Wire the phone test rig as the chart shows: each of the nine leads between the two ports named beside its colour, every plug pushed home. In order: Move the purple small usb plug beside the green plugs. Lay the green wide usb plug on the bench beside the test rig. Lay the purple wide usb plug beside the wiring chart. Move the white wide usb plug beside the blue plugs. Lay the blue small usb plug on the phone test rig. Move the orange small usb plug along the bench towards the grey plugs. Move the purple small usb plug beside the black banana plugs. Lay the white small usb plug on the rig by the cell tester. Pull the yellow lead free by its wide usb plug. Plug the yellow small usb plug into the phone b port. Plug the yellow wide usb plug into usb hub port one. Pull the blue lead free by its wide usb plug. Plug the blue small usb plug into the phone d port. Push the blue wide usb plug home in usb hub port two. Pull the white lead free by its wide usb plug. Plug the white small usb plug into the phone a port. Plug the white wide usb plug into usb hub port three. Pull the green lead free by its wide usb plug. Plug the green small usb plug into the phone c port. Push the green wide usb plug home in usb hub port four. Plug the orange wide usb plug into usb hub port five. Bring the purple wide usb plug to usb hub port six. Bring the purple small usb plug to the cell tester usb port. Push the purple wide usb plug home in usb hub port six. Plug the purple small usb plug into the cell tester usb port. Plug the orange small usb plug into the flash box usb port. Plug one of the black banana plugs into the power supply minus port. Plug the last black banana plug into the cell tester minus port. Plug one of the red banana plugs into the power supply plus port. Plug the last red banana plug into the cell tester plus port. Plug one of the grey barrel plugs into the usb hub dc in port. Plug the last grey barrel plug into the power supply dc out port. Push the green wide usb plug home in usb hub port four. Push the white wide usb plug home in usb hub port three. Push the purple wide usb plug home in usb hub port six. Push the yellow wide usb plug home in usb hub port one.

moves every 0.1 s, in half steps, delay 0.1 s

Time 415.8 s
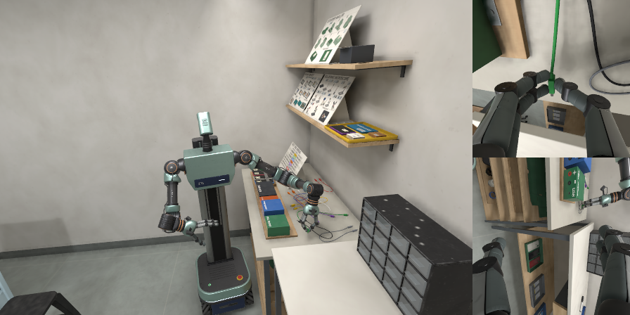C521 R446706517581554523554416505126t500425646i512574647m488574647e383716570 L585732543480595477598520496004t500512645i512490647m488491647e569690630

L497510500t500493497i500506497m500507497
hold
hold
hold
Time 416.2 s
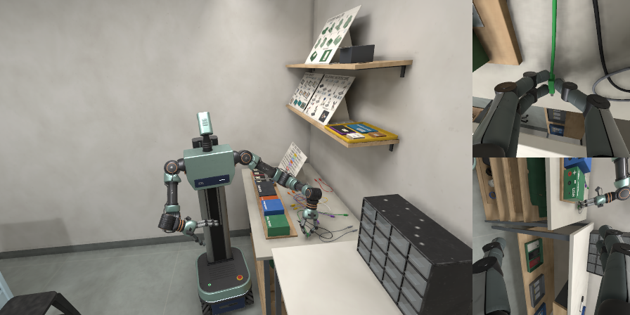C521 R446706517581554523554416505126t500425646i512574647m488574647e383716570 L584737542481595475598518495004t500512645i512490647m488491647e568692631

hold
hold
L501498502
hold
L498496501
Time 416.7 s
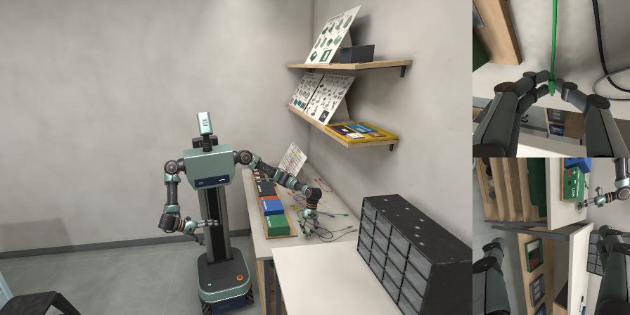C521 R446706517581554523554416505126t500425646i512574647m488574647e383716570 L585736542481595475598518495004t500512645i512490646m488491647e568692631

hold
hold
hold
hold
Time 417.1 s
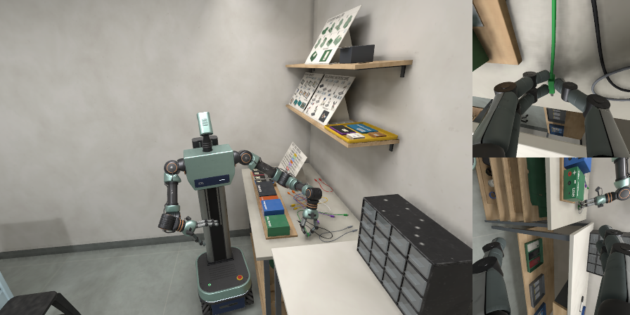C521 R446706517581554523554416505126t500425646i512574647m488574647e383716570 L585736542481595475598518495004t500512645i512490646m488491647e568692631

hold
hold
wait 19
L498506501
L498514501
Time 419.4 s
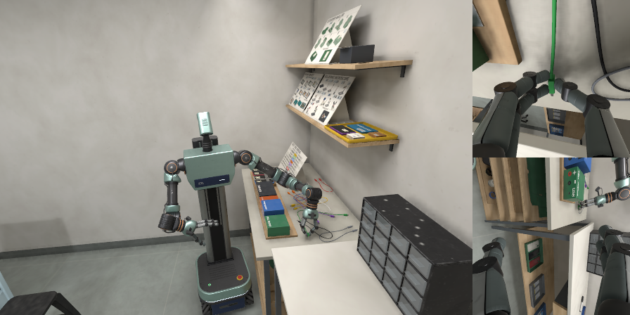C521 R446706517581554523554416505126t500425646i512574647m488574647e383716570 L585736542481595475598518495004t500512645i512490646m488491647e568692631

L497518503
L497518503
L498512501499502498500
L498502501
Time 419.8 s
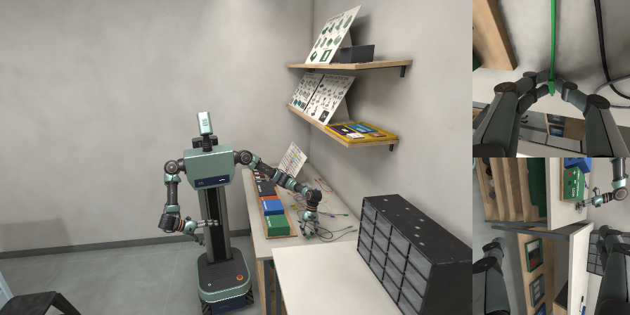C521 R446706517581554523554416505126t500425646i512574647m488574647e383716570 L585740542482595475598518495004t500511645i512490646m488491647e567694631

L498500501500500500500t500492497i500508497
Lt500491496m500508497
Li500509497
Lt500494498i500505498m500505498
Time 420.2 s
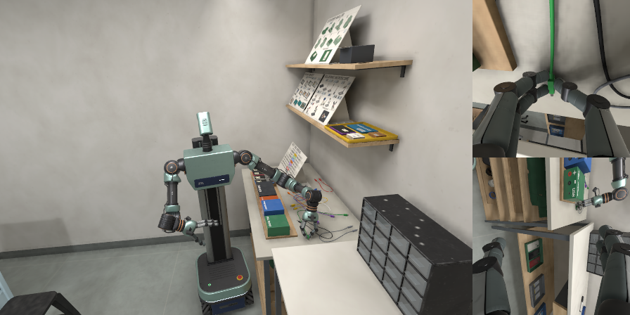C521 R446706517581554523554416505126t500425646i512574647m488574647e383716570 L585740542482595475598517494004t500511645i512490646m488491647e567694630

Lt500501499i500499499m500499499
Lt500506501i500495500m500494500
Lt500506501i500494500m500494500
Lt500507502m500494500
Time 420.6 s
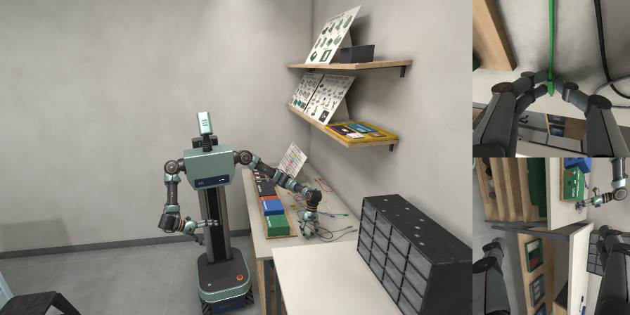C521 R446706517581554523554416505126t500425646i512574647m488574647e383716570 L585740542482595475598518494008t500512644i512487646m488487647e567694630

Lt500507502m500498500
L500500503t500507502i500499500
Lt500507502
Lt500507502
Lt500508502
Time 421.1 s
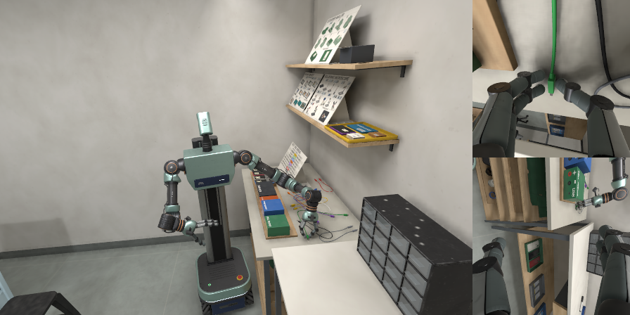C521 R446706517581554523554416505126t500425646i512574647m488574647e383716570 L584740542482595475598518494015t500516645i512484647m488484647e567694630

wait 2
R495498504498500501500 L500482503t500508502
R492498506 L500462503
R489498509496500501500 L498436501t500501500
R488498510 L500424500500498500500t500496499
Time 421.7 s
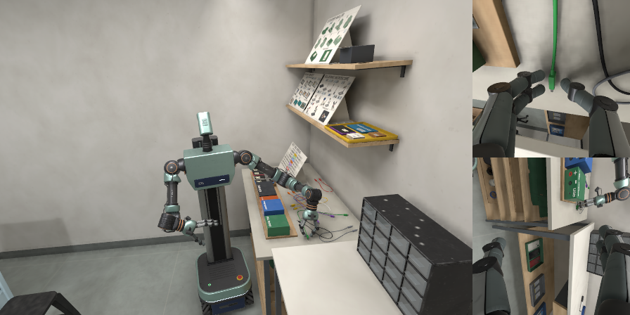C521 R446706517581554523555416505126t500425646i512574647m488574647e383716570 L585737542482595475598518494022t500523647i512484647m488484647e568692631

R485498510496500501500 L505432493501488504500t500495499
R486500509 L509452482502476509500
R489500509497498503500 L509468474503468510500t500498500
R489500509 L507474468505464512500
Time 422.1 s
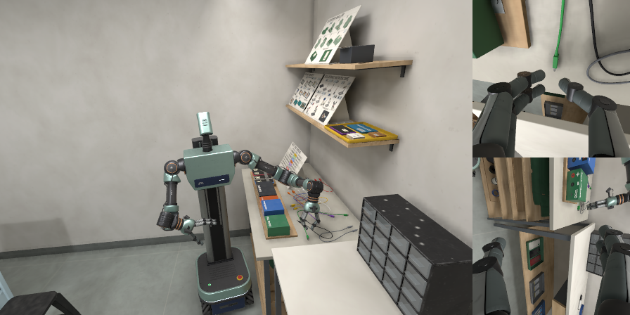C521 R443706519581555521555417507126t500425646i512574647m488574647e380717571 L586724540481595474598520503018t500519646i512484647m488484647e570688628

R489498509496500501500 L503476466506462511500t500499500
R488498510496500501500 L497476466506462511500
R489498512 L493478464505464509500
R491498510498498501500 L489480462505464509500
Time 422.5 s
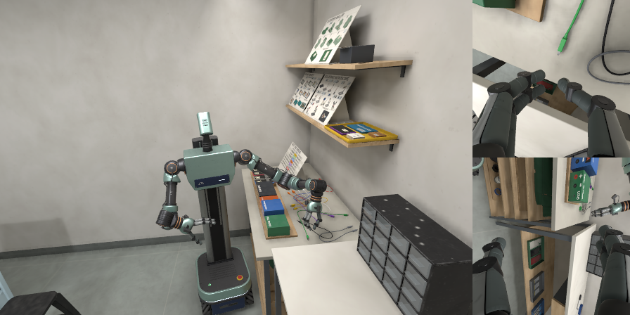C521 R442706520580557520556418510126t500425646i512574647m488574647e378718572 L587719533480594473591528530017t500518646i512484647m488484647e567689618

R491498510496498501500 L484482459505464509500
R489500509 L480484457505462509500
R489500509497500503500 L476484455505462509500
R491498510497500503500 L473484455505462509500
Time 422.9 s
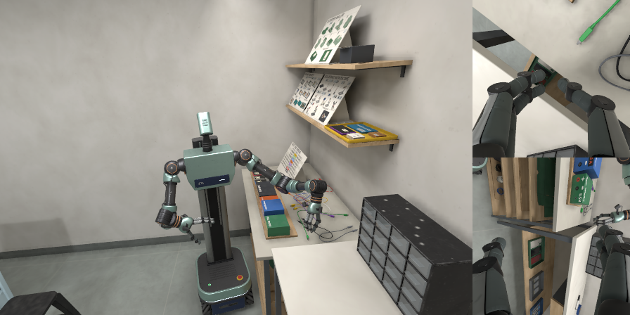C521 R440707522579558519557419512126t500425646i512574647m488574647e376718574 L585716524481594471578532554017t500518646i512484647m488484647e563690607

R489498512 L470484452505462509500
R489498512497498500500 L468486452506462508500
R491498510496498501500 L463484450505462506500
R491498510 L462484451504464505500
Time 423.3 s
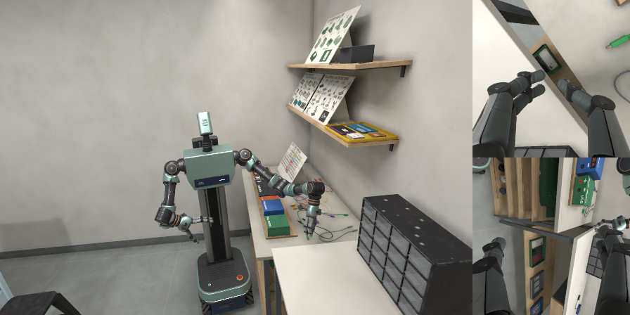C521 R438707524578560519558420514126t500425646i512574647m488574647e373718575 L579713513483594470558534574017t500518646i512484647m488484647e557690597

R492498512497500503500 L459484451502462506500
R492498512497498503500 L458486452502462506500
R492498512 L456486453502462506500
R492498512497498500500 L454486455502462506500
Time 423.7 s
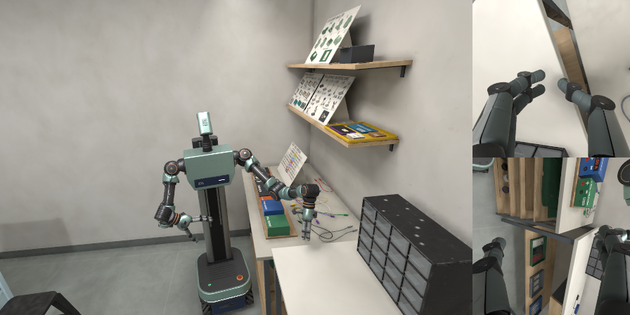C521 R437707526577561518559421516126t500425646i512574647m488574647e372719576 L571711503487594469534534588017t500518646i512484647m488484647e549689587

R492498512496498501500 L452488454502462506500
R492500512 L453488456502462506500
R492500512497500503500 L450490456502462506500
R492498512497500503500 L450492458499462506500
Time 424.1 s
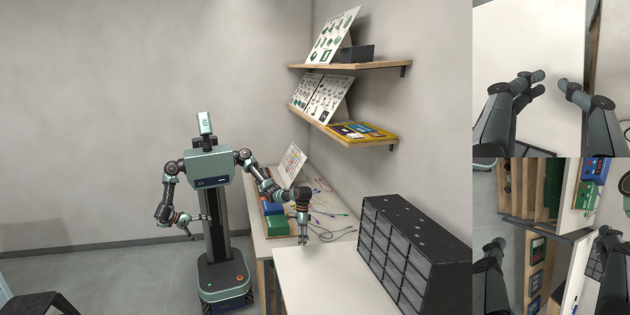C521 R435707528576562517560422519126t500425646i512574647m488574647e369719577 L561709493492594468506533594017t500518646i512484647m488484647e540688578

R492498512497498503500 L450494461499462506500
R492498512 L448496463501462507500
R492498512498498501500 L446500464502462509500
R495498512496498501500 L450502468501464507500
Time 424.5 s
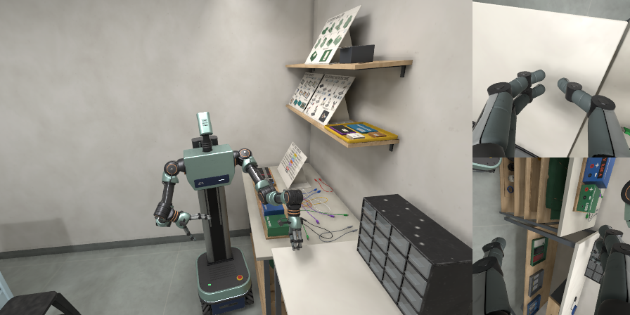C521 R434707530575564517561423521126t500425646i512574647m488574647e367719579 L551708484496594467479531593017t500518646i512484647m488484647e530686572

R496498508 L470502483499478506500
L491498495
hold
L501498504500500500500
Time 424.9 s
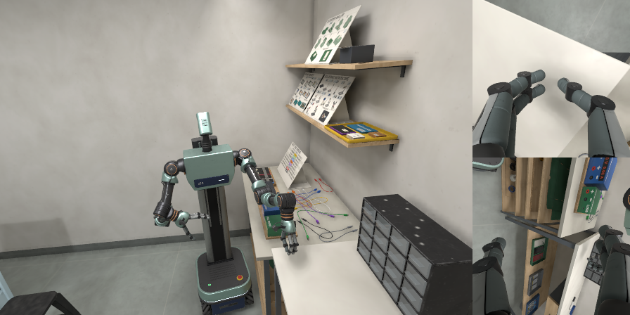C521 R433707532575565516561424523126t500425646i512574647m488574647e366719579 L544708479498594467462530588017t500518646i512484647m488484647e525684569

L500498503
hold
R500498503
hold
hold
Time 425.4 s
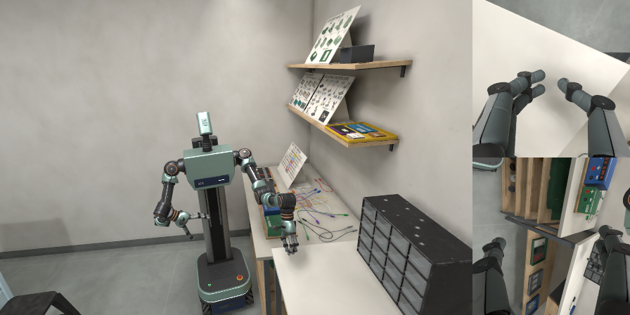C521 R433707532575565516561424523126t500425646i512574647m488574647e366719579 L544708479498594467462530588017t500518646i512484647m488484647e525684569

R501494502 L500494503
R501482502e507486496 L500482503e500482500
R500466503e504468499 L500466503e500466500
R500452503500500500500e503456497 L500452503e500452497
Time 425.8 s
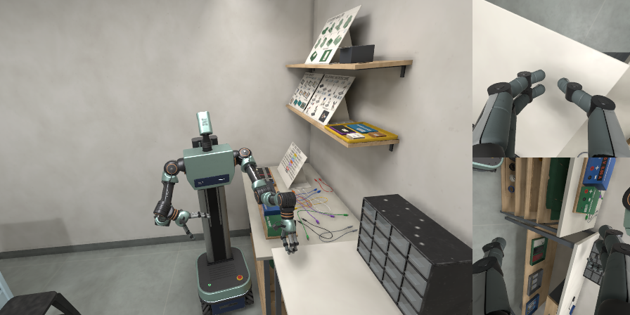C521 R433704531575565516561424522126t500425646i512574647m488574647e366718579 L544706479498594467462530588017t500518646i512484647m488484647e525683569

R498444504e504452492 L501444504e500448497
R500446503e504454492 L500444503e500450497
R498454501e503456497 L500452503e500454497
R500458500e504458499 L498458501e499456498
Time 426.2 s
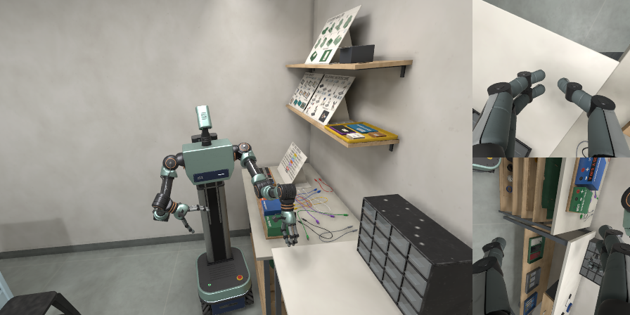C521 R433693532575565516561424522126t500425646i512574647m488574647e366708578 L544695479498594467462530588017t500518646i512484647m488484647e525673568

R500458503e504458499 L500458503e499456498
R500458503e504458499 L500456503e499456498
R500464503e503460503 L500462503e500458500
R498474501e504466507 L500474503e498466501
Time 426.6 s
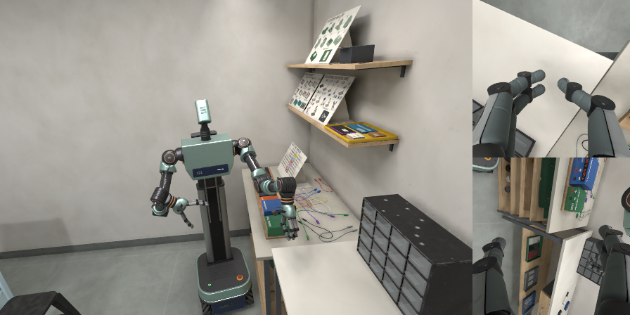C521 R433685532575565516561424522126t500425646i512574647m488574647e366700578 L544687479498594467462530588017t500518646i512484647m488484647e525665568

hold
hold
hold
hold
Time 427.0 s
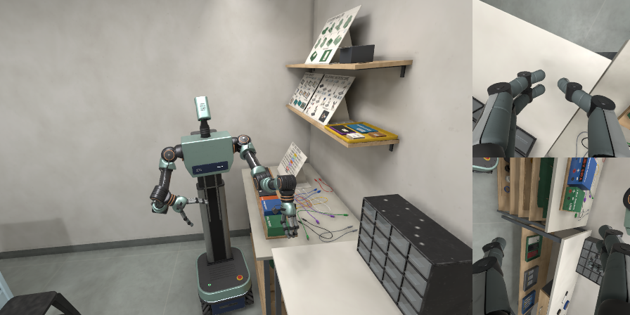C521 R433683532575565516561424522126t500425646i512574647m488574647e366695579 L544685479498594467462530588017t500518646i512484647m488484647e525661569

R500496503
B500500502
B502498507
B505495517
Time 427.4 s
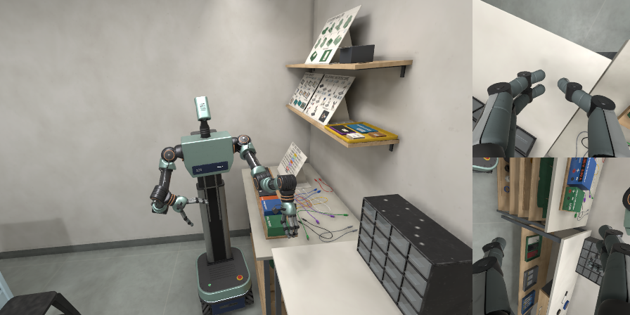C521 R433683532575565517561424523126t500425646i512574647m488574647e366695579 L545685479498594467462530587017t500518646i512484647m488484647e525661569

B509491528
B512488538
B515485547
B518483556
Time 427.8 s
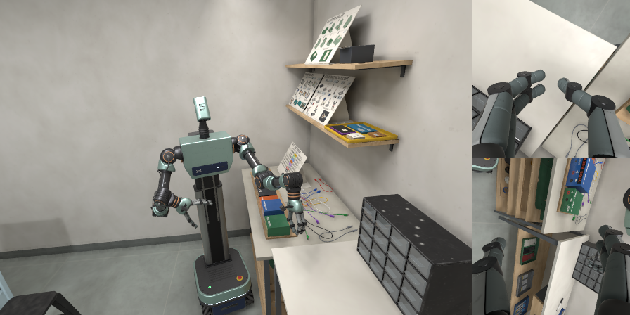C521 R440683527573565523559424528126t500425646i512574647m488574647e369695570 L556685484501594467454530584017t500518646i512484647m488484647e528660572

B521481564
B523480570
B524478575
B525477578
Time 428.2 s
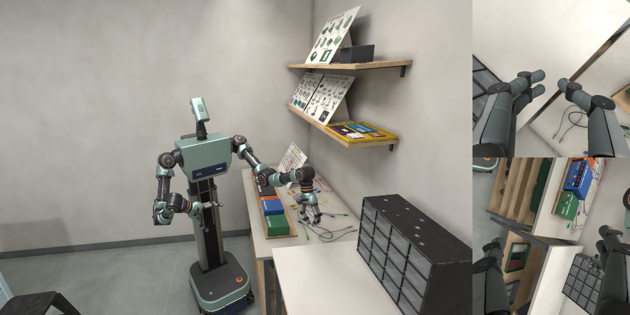C521 R456683518567565537552424539126t500425646i512574647m488574647e377695548 L578685499507594468439530573017t500518646i512484647m488484647e534660579

B527476583
B527476583
B527476584
B527476582
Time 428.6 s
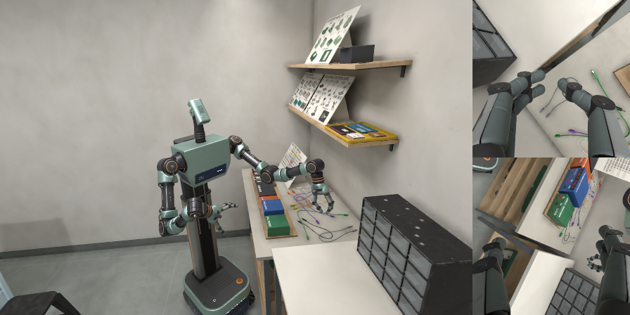C521 R478683512557565551542424550126t500425646i512574647m488574647e394695523 L601685522515594471423530557017t500518646i512484647m488484647e539661589

B526477579
B524478575
B522480567
B520482562
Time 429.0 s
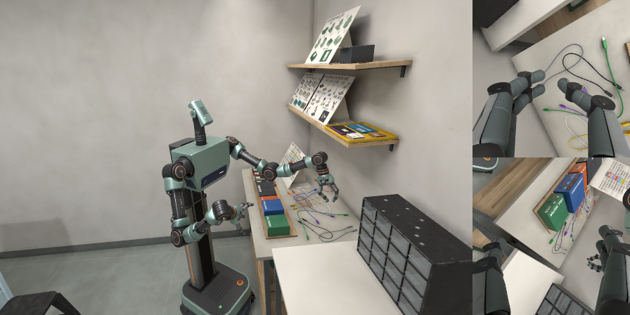C521 R500683512543565563529424558126t500425646i512574647m488574647e416695503 L617685549521594475413530538017t500518646i512484647m488484647e541661601

B517484554
B514487546
B511489536
B508492527
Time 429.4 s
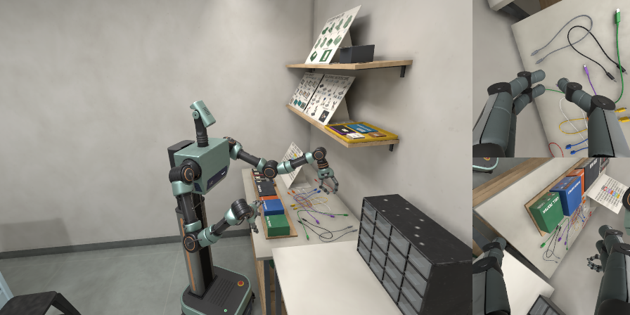C521 R514683514533565569520424562126t500425646i512574647m488574647e433695492 L624685569525594478408530525017t500518646i512484647m488484647e542661609

B505495515
hold
hold
hold
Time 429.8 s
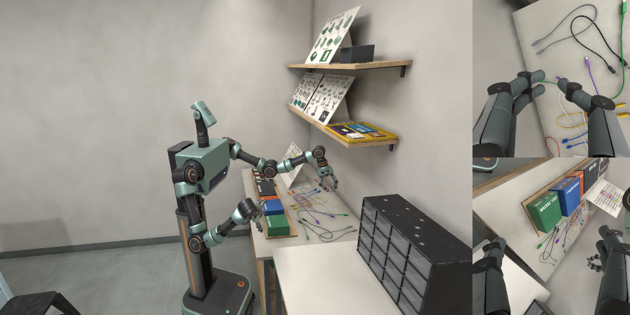C521 R517683515531565570518424562126t500425646i512574647m488574647e440695489 L626685574525594479407530521017t500518646i512484647m488484647e541661612

hold
hold
L486536502501488507500
L470574504499478514500
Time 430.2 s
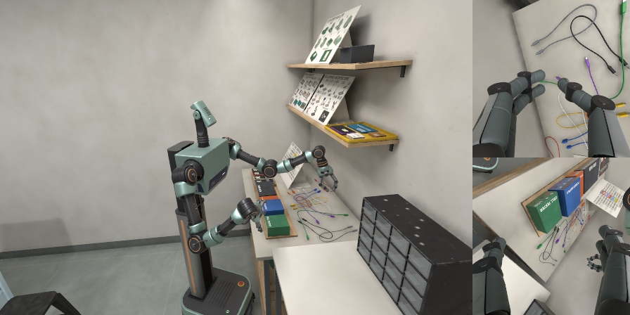C521 R517683515531565570518424562126t500425646i512574647m488574647e439695489 L625685574525594479407530520017t500518646i512484647m488484647e541661612

L460594505500474518500
L458588506500472518500
L455590509501470517500
L454586510501472517500
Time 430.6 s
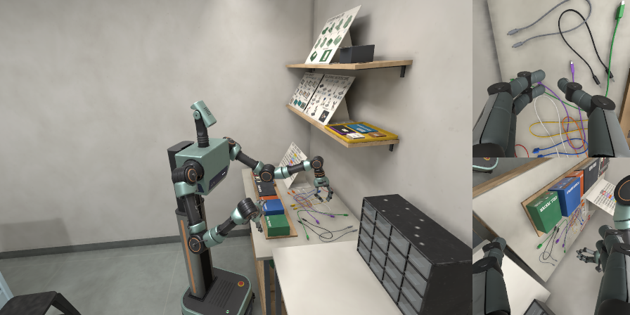C521 R517683515531565570518424562126t500425646i512574647m488574647e439695489 L617705575516597483401517501017t500518646i512484647m488484647e537669612

L451584510501474517500
L451580510503474516500
L468550506502482509500
L487518503
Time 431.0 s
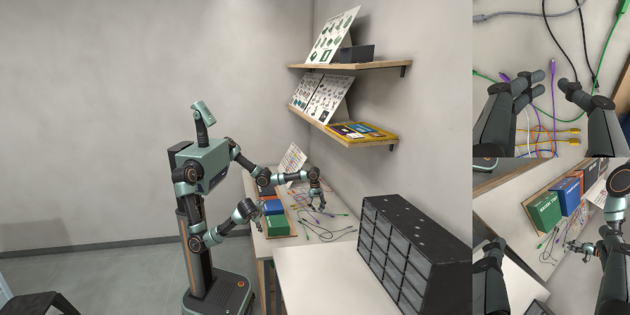C521 R517683515531565570518424562126t500425646i512574647m488574647e439695489 L608722577508599487402506482017t500518646i512484647m488484647e530677614

hold
hold
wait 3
L500498503
hold
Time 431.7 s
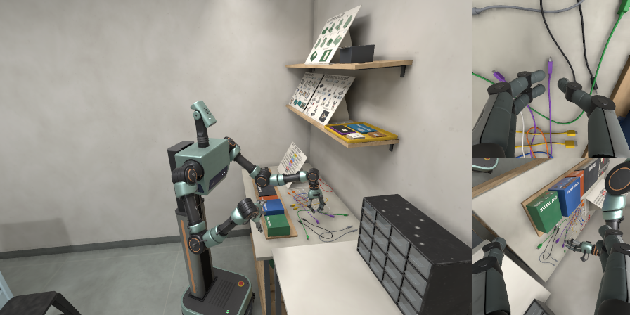C521 R517683515531565570518424562126t500425646i512574647m488574647e439695489 L607723577508599487402505481017t500518646i512484647m488484647e529678614

hold
hold
L500524500
L503550497500498500500
L505562496500496500500
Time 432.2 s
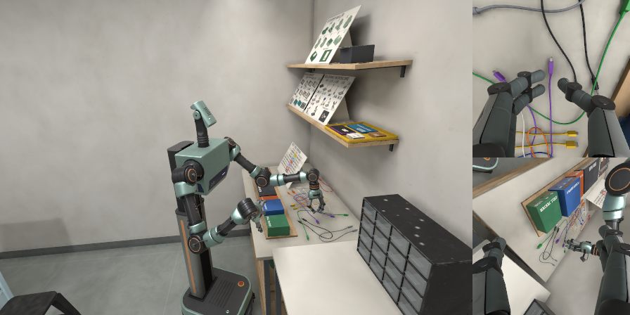C521 R517683515531565570518424562126t500425646i512574647m488574647e439695489 L608725577508599487402505481017t500518646i512484647m488484647e529678614

L506560498
L502544499
L500526500
L497518500
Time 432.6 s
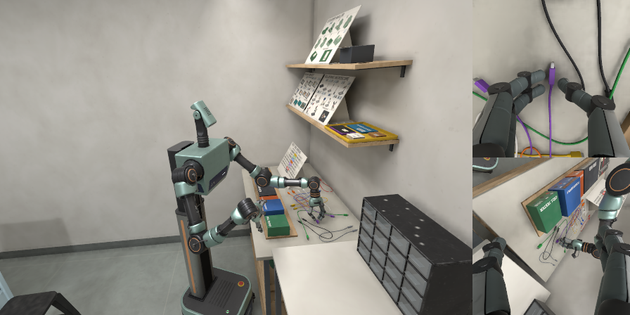C521 R517683515531565570518424562126t500425646i512574647m488574647e439695489 L609737577508599488402505479017t500518646i512484647m488484647e530678613

L498516501
hold
L498500501
hold
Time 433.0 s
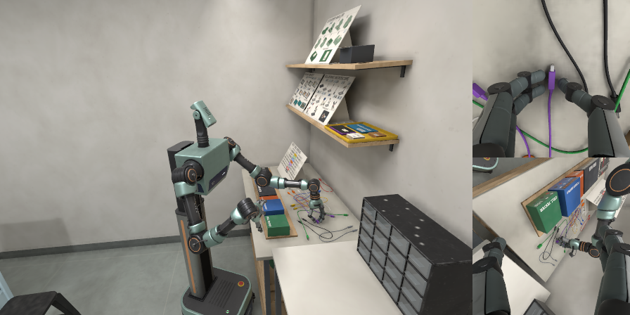C521 R517683515531565570518424562126t500425646i512574647m488574647e439695489 L609741576508599488402505480017t500518646i512484647m488484647e530677613

hold
L498504501t500495500i500505500m500505500
L498506501
Lt500495500i500505500m500505500
Lt500495500i500505500m500505500
Lt500495500i500505500m500505500
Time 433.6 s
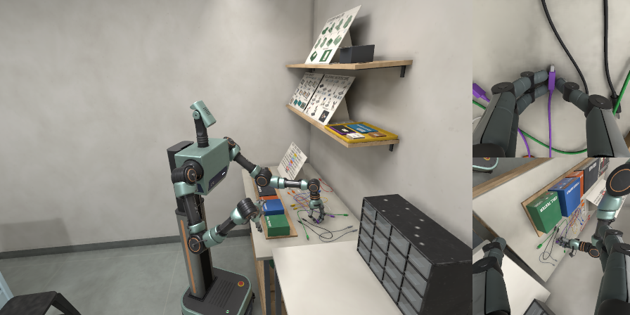C521 R517683515531565570518424562126t500425646i512574647m488574647e439695489 L609741576508599487402506480009t500513645i512488647m488488647e530677612

Lt500499500i500502500m500506500
Lt500497499i500502499m500503499
Lt500493496i500505497m500505497
Lt500488494i500508496m500507496
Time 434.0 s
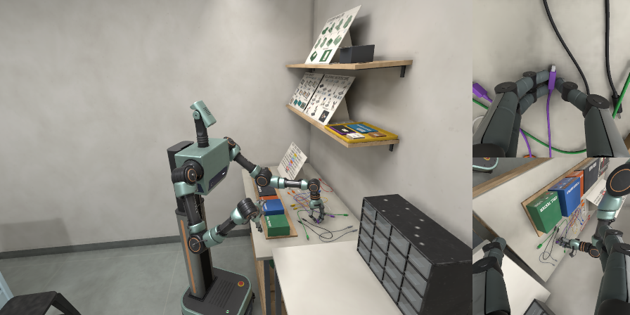C521 R517683515531565570518424562126t500425646i512574647m488574647e440695489 L609740576509599488402506480006t500513646i512490647m488490647e530677613

Lm500508497
Li500508497
Lt500490496m500508497
hold
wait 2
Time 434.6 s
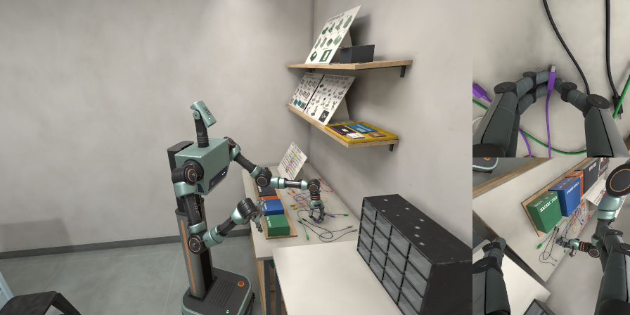C521 R517683515531565570518424562126t500425646i512574647m488574647e440695489 L609741576509599488402506480004t500511645i512490646m488490646e530677612

hold
L494490502
L494472502497500503500
L494452505489500496500t500492497i500507498m500507498
L492442512480502491500t500493497i500506498m500506498
L487444519473506489500
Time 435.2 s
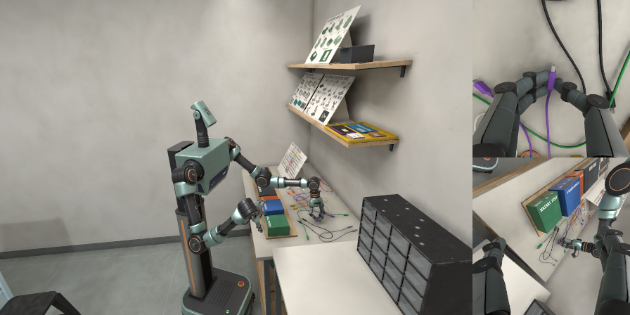C521 R517683515531565570518424562126t500425646i512574647m488574647e439695489 L609736576509598484402506479004t500511645i512490647m488490646e529679614

L487448522469510487500t500491496i500507497m500507497
L482452525467514486500t500490496i500508497m500508497
L482452528472518485500
L479452531480524485500
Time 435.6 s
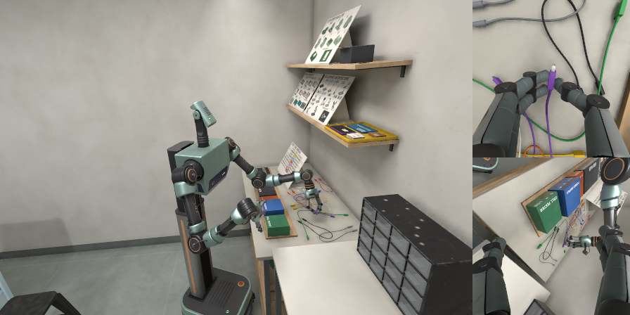C521 R517683515531565570518424562126t500425646i512574647m488574647e439695489 L606725580516592464402511484004t500511645i512490647m488490646e523687628

L477452532486530486500
L476456533493534488500
L477460532501536489500
L479460531505536491500t500491496i500507497m500507497
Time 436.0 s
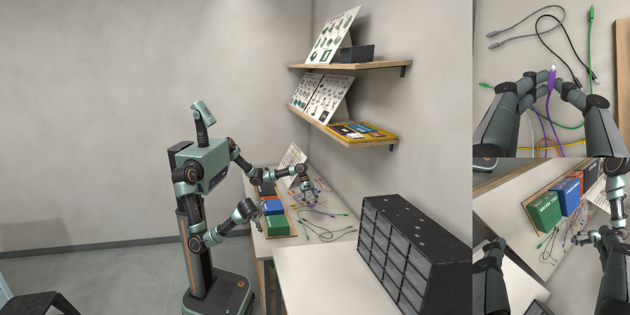C521 R517683515531565570518424562126t500425646i512574647m488574647e439695489 L602715586517585451402521502004t500511645i512490647m488490646e521688642

L480462529506536492500t500493497i500506498m500506498
L479466531506536492500
L477468532506536492500
L476470533506536492500
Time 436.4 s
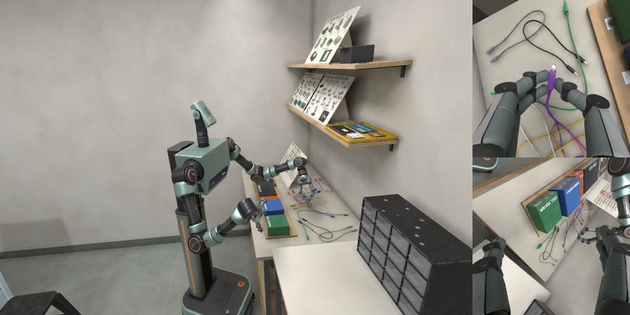C521 R517683515531565570518424562126t500425646i512574647m488574647e440695489 L598708593510586451408527529004t500511645i512490647m488490647e523685649

L476470533506536492500
L474472535506536492500
L471474537505536493500
L465474539506536495500
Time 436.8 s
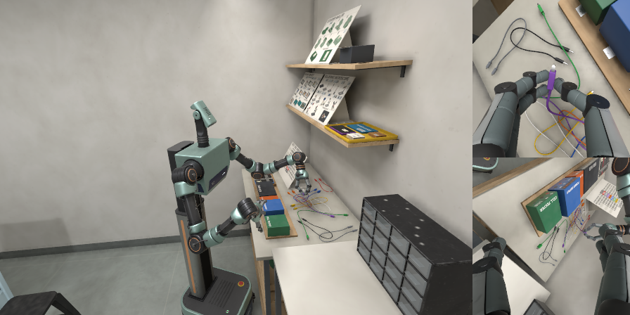C521 R517683515531565570518424562126t500425646i512574647m488574647e440695489 L593702600502588453421530553004t500511645i512490647m488490647e524682655

L461474543506538495500
L459476545505538493500
L456478547503538495500
L454478548505536496500
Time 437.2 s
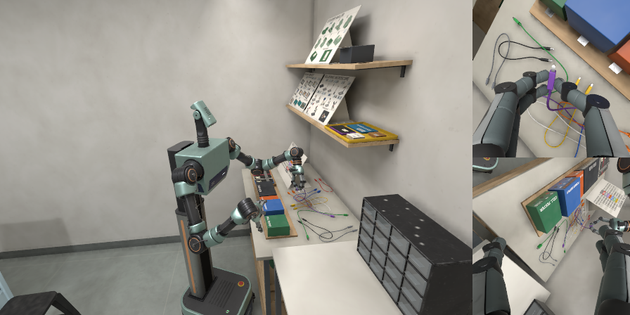C521 R517683515531565570518424562126t500425646i512574647m488574647e440695489 L585697609494590457439531573004t500511645i512490647m488490647e523678664

L453478550505538496500
L456480550503538495500
L459482547502534496500
L473488530502522499500
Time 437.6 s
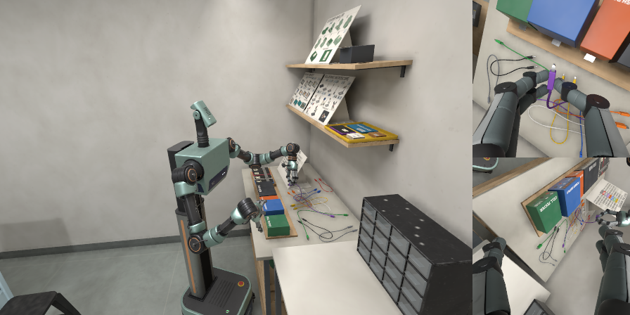C521 R517683515531565570518424562126t500425646i512574647m488574647e440695489 L576693619487592462463531588004t500511645i512490647m488490647e520671677

L487494513
hold
hold
hold
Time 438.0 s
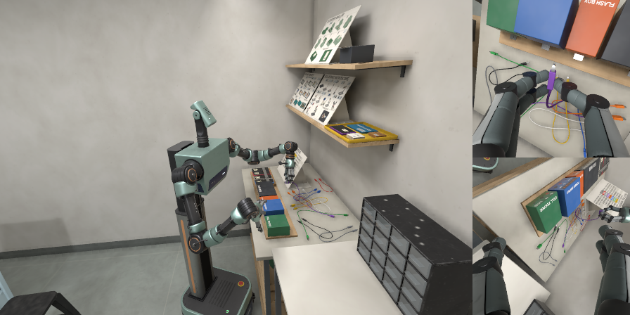C521 R517683515531565570518424562126t500425646i512574647m488574647e440695489 L573692623484592464472530591004t500511645i512490647m488490647e519667682

hold
L494498499
hold
hold
